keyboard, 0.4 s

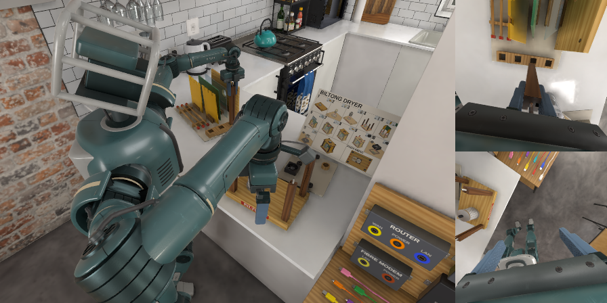R 62 461 390, 0 100 0, 4 0 -100, 110. L 21 663 1237, 0 100 0, 88 0 47, 24. Base. Camera 899, 0 65 76, 100 0 0

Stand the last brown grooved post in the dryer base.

L> d22 r1 s89 e16 x24
